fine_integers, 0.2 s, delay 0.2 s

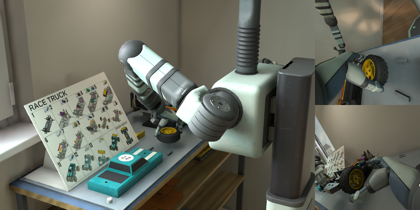R 374 -470 89, 4 98 -17, 98 -1 17, 81, tips 12 -16 100, 17 96 100, 3 95 102, -11 96 99. L 387 -137 68, 21 -16 -96, 63 78 1, 81, tips 13 8 104, 18 -88 104, 3 -86 105, -10 -84 102. Base. Camera -378 1283 772, 46 -82 -35, -87 -49 -1
37351,-46977,8860,-12718,-14520,-12730,8060,1248,-1619,10011,1741,9563,10046,343,9541,10209,-1103,9597,9927,38666,-13658,6778,9553,27180,-1224,8060,1283,776,10371,1780,-8844,10395,275,-8645,10525,-1034,-8419,10237,0,0,0

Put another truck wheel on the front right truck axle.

37367,-46985,8853,-12721,-14522,-12728,8060,1239,-1629,10007,1740,9602,10046,323,9568,10241,-1096,9604,9921,38644,-13691,8412,9555,27189,-1228,6815,1291,-1794,10590,1742,-7390,10700,301,-7526,10544,-1037,-8396,10241,-1,5,-1
